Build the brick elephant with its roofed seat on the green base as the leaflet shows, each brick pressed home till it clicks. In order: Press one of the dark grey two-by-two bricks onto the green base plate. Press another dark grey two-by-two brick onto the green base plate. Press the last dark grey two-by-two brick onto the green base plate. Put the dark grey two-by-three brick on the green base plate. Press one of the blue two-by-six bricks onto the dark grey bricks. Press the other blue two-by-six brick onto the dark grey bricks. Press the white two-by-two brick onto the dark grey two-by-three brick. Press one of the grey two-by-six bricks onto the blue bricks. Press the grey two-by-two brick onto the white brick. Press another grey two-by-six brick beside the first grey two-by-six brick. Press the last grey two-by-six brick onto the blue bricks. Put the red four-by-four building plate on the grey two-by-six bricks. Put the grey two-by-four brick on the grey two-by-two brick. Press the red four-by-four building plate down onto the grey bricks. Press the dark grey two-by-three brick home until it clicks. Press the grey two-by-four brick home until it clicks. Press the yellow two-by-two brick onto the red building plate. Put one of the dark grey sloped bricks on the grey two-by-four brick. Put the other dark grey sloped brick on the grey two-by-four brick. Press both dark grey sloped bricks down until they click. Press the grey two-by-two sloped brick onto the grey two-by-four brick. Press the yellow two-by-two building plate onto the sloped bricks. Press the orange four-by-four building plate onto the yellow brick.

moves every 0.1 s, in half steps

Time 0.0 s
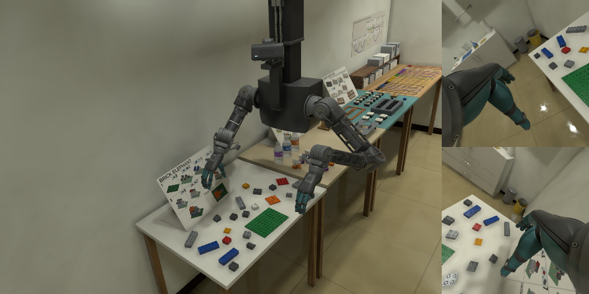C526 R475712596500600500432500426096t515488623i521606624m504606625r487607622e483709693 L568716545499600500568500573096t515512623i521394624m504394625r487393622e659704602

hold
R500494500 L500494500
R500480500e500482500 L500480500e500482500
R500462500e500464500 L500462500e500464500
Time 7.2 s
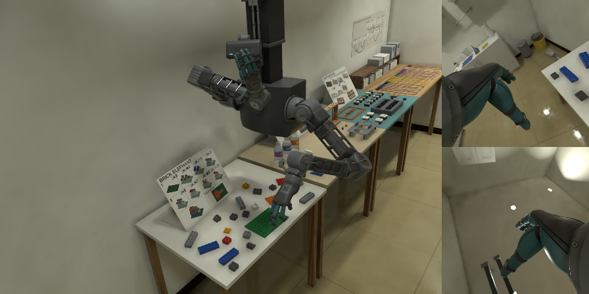C526 R512561569463409519511475404096t515488623i521606624m504606625r487607622e466596644 L538704513499600500568500573096t515512623i523395624m505394625r488449603e629693570

Lr502522457
Lr501505478
Lr500501493
Lt500498501i500503501m500502500r500500495
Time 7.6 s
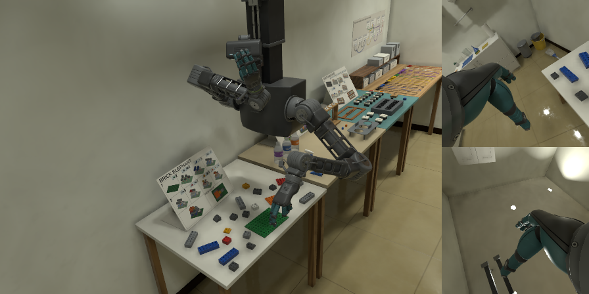C526 R512561569463409519511475404096t515488623i521606624m504606625r487607622e466596644 L538704513499600500568500573096t515512623i524395624m506394625r490461570e629693570

L500524500t500488501i500515501m500512500
L498558501r500499497
L492592502500498500500t500487501i500511500m500512500
L482608503t500488500i500510500m500512500
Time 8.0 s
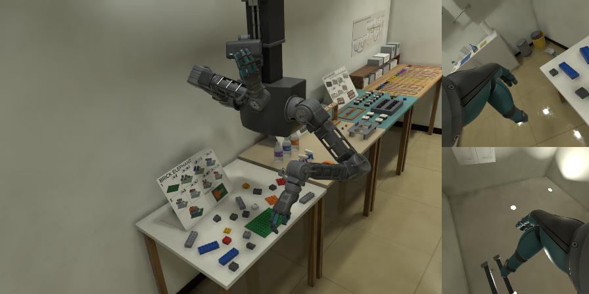C526 R512561569463409519511475404096t515488623i521606624m504606625r487607622e466596644 L537717513499600500568500574075t515498625i524410626m506407625r490460566e630696574

L467612502500496500500t500487500i500510500m500512500
L454608501t500499500i500499500m501500500
L432590502t500490499i500504499m500505499r500500498
L413572501500498500500t499500500i500500499m500501500r500500499
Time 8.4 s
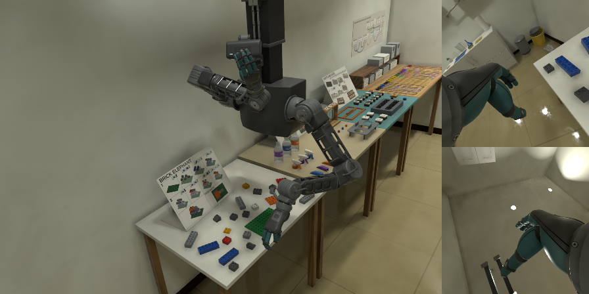C526 R512562569463409519511475404096t515488623i521606624m504606625r487607622e466596644 L526737514500600501567500575057t515488624i524417625m506415625r490460565e623703577

L394548503498496501500t500487499i499508499m500508499r500500499
L386526503t500501500i500501500m500500501r500500501
L382516504500498500500t501489499i500506500m500505499r500500499
L384518502500498500500t500504500i500499500m500501500r500500501
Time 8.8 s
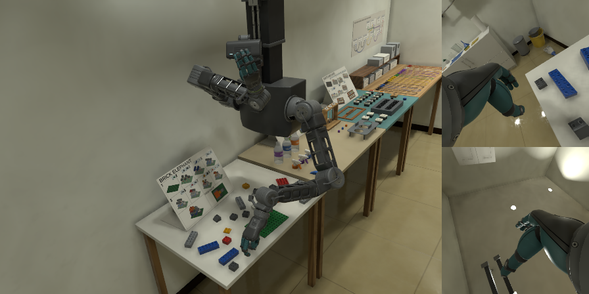C526 R512561569463409519511475404096t515488623i521606624m504606625r487607622e466596644 L504742514500600501565500576046t515481624i524422625m506420625r490460565e603709574

L394532503500496500500t500503500m500501500
L411548504
L442560503
L471564500
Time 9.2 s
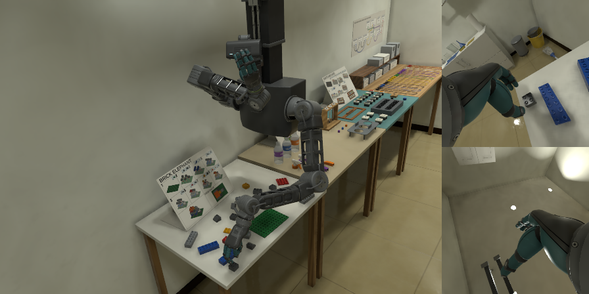C526 R512561569463409519511475404096t515488623i521606624m504606625r487607622e466596644 L487752514500600501564500577052t515486624i523420625m506420625r490460566e585711575

L494548500
L501524502
hold
hold
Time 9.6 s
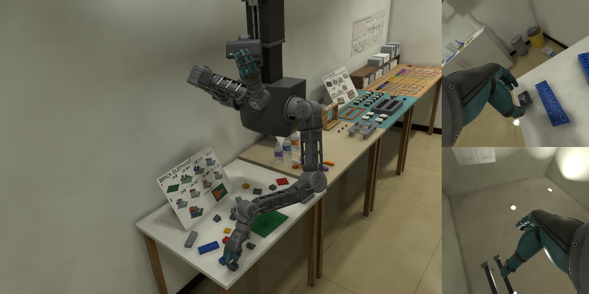C526 R512561569463409519511475404096t515488623i521606624m504606625r487607622e466596644 L487756514500600500564500577052t515486624i523420625m506420625r490460566e584712576

hold
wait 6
L494518502499498498500t500495500i500505500m500505500
L489538503
L489542505t500495500m500505500
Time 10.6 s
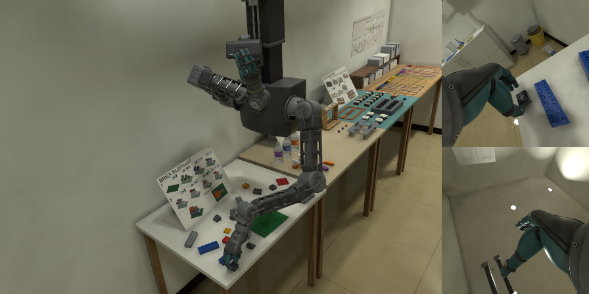C526 R512561569463409519511475404096t515488623i521606624m504606625r487607622e466596644 L486760514501600500563500577045t515483624i523423625m506423625r490460566e582712577

L497532503t500496500i500504500m500505500
L502520499t500497500i500504500m500505500
Lt500497500m500505500
Lt500497500i500503500m500505500
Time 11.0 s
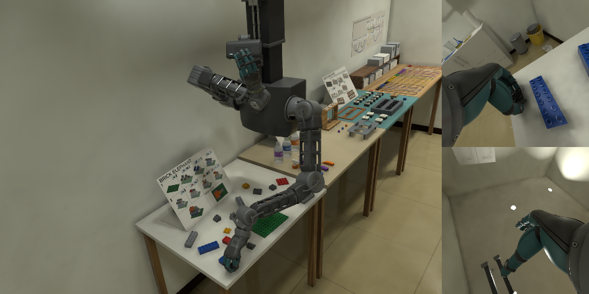C526 R512561569463409519511475404096t515488623i521606624m504606625r487607622e466596644 L485765515501600500563500577036t515479624i523428625m506429625r490460566e581712578

Lt500496500i500503500m500505500
L500500500t500496500i500503500m500505500
Lt500496500i500503500m500505500
Lt500501500i500503501m500499500
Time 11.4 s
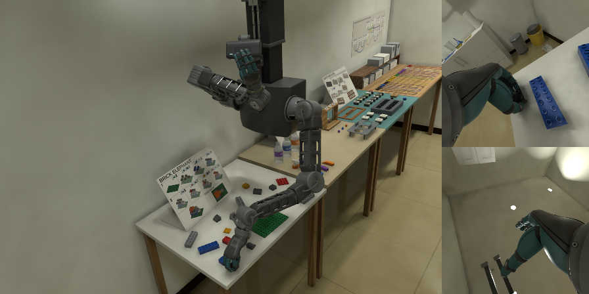C526 R512561569463409519511475404096t515488623i521606624m504606625r487607622e466596644 L485765515501600500563500577030t515477624i523431625m506433626r490460566e581712578

L500496500i500503501
L503480503i500504500m500499499
L507460508i500506500
L524454530500502500500t500494499i500503499m500503499
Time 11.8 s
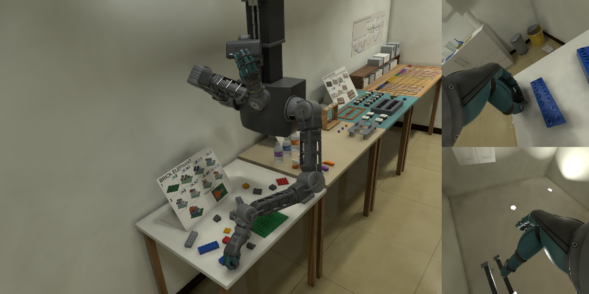C526 R512561569463409519511475404096t515488623i521606624m504606625r487607622e466596644 L486761515500600500563500577031t515479624i524434626m506432625r490460566e583712577

L541460559500504500500t501486497i500505498m500506498r500500498
L558476583500504500500t502479495i499507497m500508497r500500497
L566488593500504500500t502480495i499509497m500508497
L570496594500504500500r500500497
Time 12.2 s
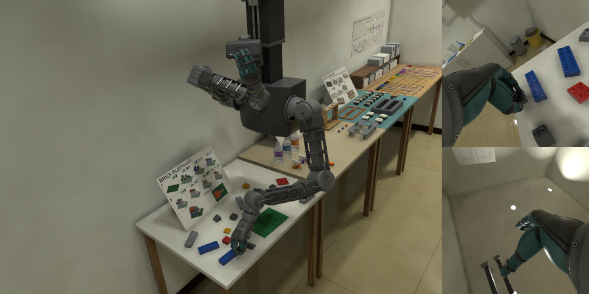C526 R512561569463409519511475404096t515488623i521606624m504606625r487607622e466596644 L496755530500600499565501576027t515476624i524434625m506434625r490460564e597715584

L570498594502506499500r500500497
L568500594502506499500e589494540
L569500596501506498500r500500497e587488541
L568500594e584484544
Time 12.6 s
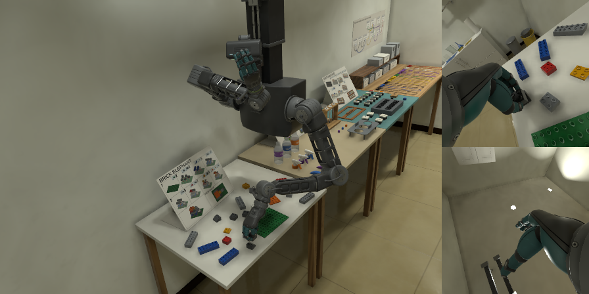C526 R512561569463409519511475404096t515488623i521606624m504606625r487607622e466596644 L510755549500600499568500573027t515476624i524434625m507434625r490460560e615715593

L565502591502504499500r500499497
L558504581500504500500
L547510567500504500500
L530522543t502482495r500499498
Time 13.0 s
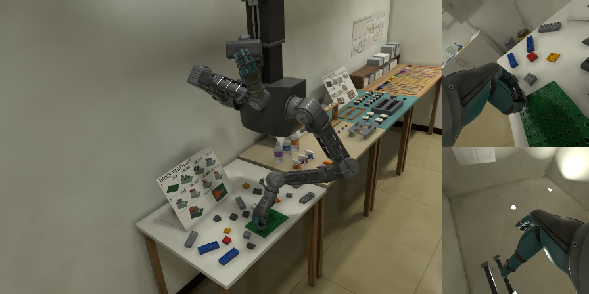C526 R512561569463409519511475404096t515488623i521606624m504606625r487607622e466596644 L522756565500600499569500572027t515476624i524434625m507434625r490459557e629711602

L514534519
L503526503
hold
L500502500
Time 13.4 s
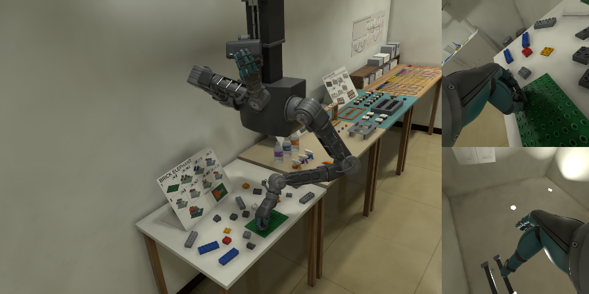C526 R512561569463409519511475404096t515488623i521606624m504606625r487607622e466596644 L524760568500600500570500572027t515476624i524434625m507434625r490458556e631710604

hold
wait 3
L499506496495502497500
L496514493492502494500t503482495m499509497r500499500
L497514497
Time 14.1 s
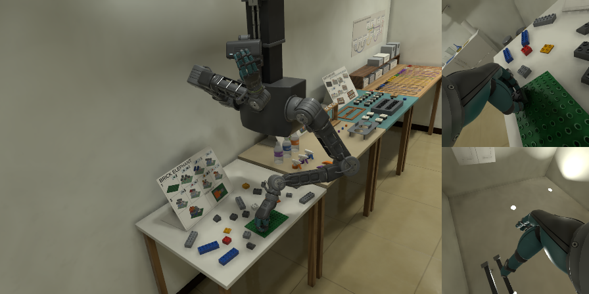C526 R512561569463409519511475404096t515488623i521606624m504606625r487607622e466596644 L523762567503600496570501571027t516476624i524434625m506434625r490457556e630711604

L500508500
L501504502
L496502501
L496502499
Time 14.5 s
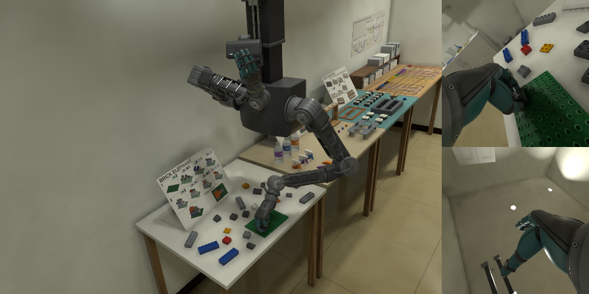C526 R512561569463409519511475404096t515488623i521606624m504606625r487607622e466596644 L523762567503600496570501571026t516476624i524434625m506435624r490457556e629711604

L496504495
L502504493
L505504494
L507504502
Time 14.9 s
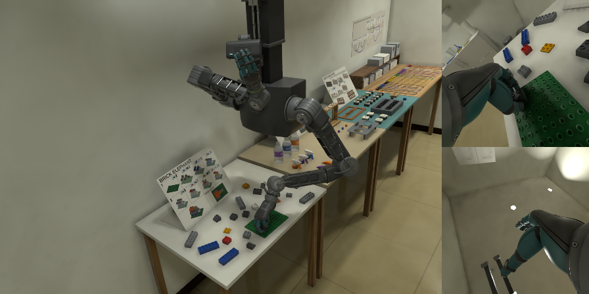C526 R512561569463409519511475404096t515488623i521606624m504606625r487607622e466596644 L523763566503600496570501571026t516476624i524435625m506435624r490457556e629711604

L506504507
L502504508
L498504507
L494504502
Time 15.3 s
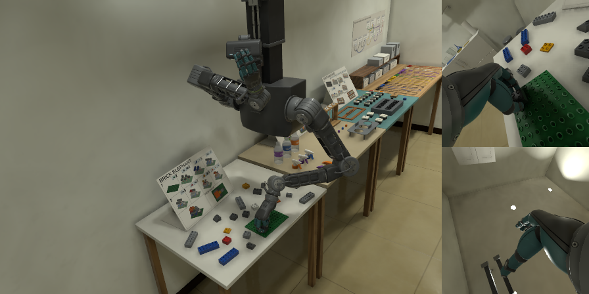C526 R512561569463409519511475404096t515488623i521606624m504606625r487607622e466596644 L523763567503600496570501571026t516476624i524435625m506435624r490457556e630711605

L494504500
L497504497
L501506496
L503506497
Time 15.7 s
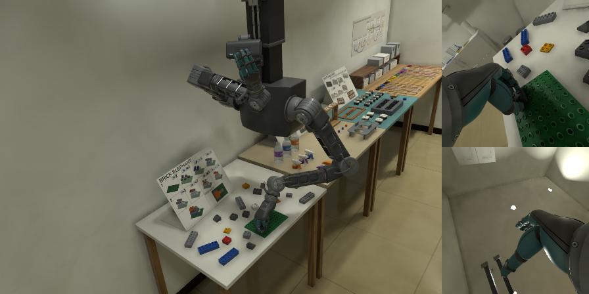C526 R512562569463409519511475404096t515488623i521606624m504606625r487607622e466596644 L523763567503600496570501571026t516476624i524435625m506435624r490457556e629711604

L502504501
hold
hold
L502508501t502473492i498513496m500511496
L502512501t502471491i497514496m500512495
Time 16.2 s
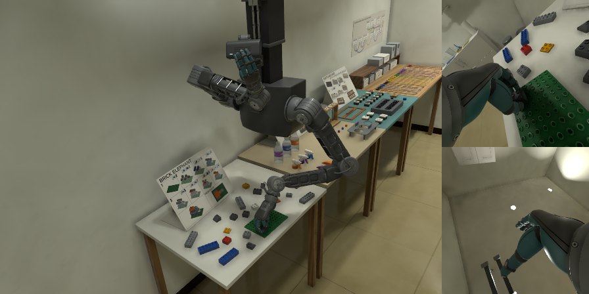C526 R512561569463409519511475404096t515488623i521606624m504606625r487607622e466596644 L523763567502600496570501571026t516476624i524435625m506435624r490457556e629711604

L502516501
L502520501t502471490i498514496
L502518501
L504518501499498498500
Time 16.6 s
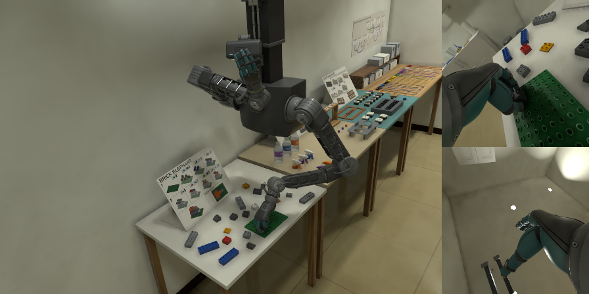C526 R512561569463409519511475404096t515488623i521606624m504606625r487607622e466596644 L523764567502600496570501571026t515476624i523435625m506435624r490457556e629711605

hold
L504518501499500498500
L504510501
L504504501
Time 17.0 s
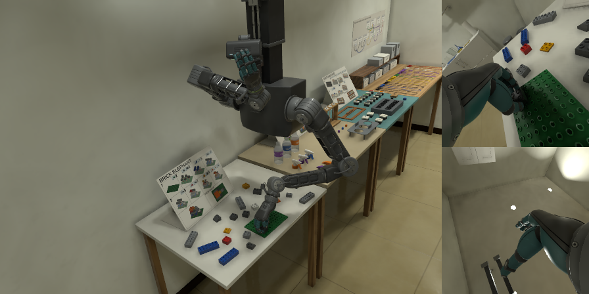C526 R512562569463409519511475404096t515488623i521606624m504606625r487607622e466596644 L523764567502600495570502571026t515476624i524435625m507435624r490457556e629711605

L502502501
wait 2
L502502501t502478494i499511497m499509497
L502500501t500492499i500504499m500503499
L502496499t500501500i500499500m500499500
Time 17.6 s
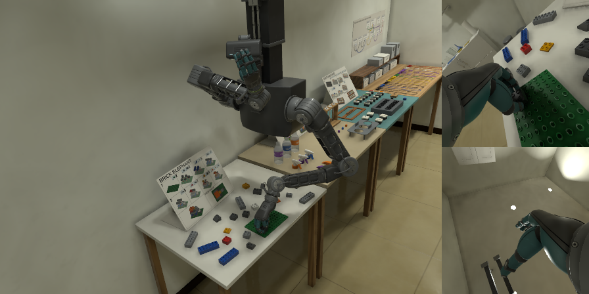C526 R512561569463409519511475404096t515488623i521606624m504606625r487607622e466596644 L523764567503600496570501571027t515477624i524435625m506434624r490457556e629711605

L502490499t500503500i500497500m500497500
L500474500t500504500i499495500m500495500
L498458501500502500500t500511500i500485500m500486501r500502504
L491456511500512500500t500509500i500487500m500488501r500501505e505492474
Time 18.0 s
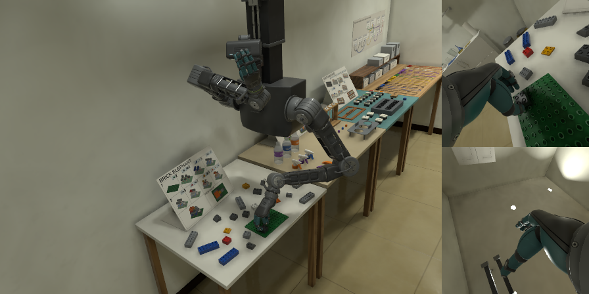C526 R512561569463409519511475404096t515488623i521606624m504606625r487607622e466596644 L523758567503600495571501571045t515484624i524424626m507425625r490458558e630711604

L483464526502526499500t500505500i500492500r500501506e506488463
L475480543502542499500r500501506
L467490556504554499500
L461498566504562499500r500501503
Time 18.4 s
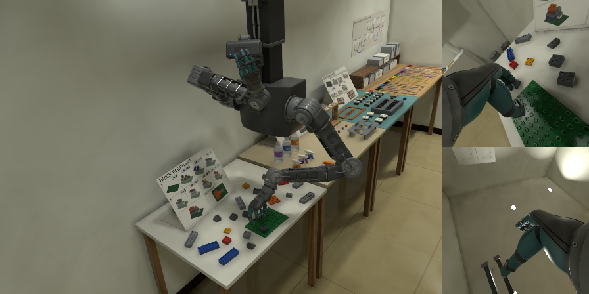C526 R512561569463409519511475404096t515488623i521606624m504606625r487607622e466596644 L518754576502600496589500546052t515487624i524420625m506420625r490459565e630708596

L458498569504566501500
L459500571506568500500r500500501
L459500571506570500500
L460502568506568500500
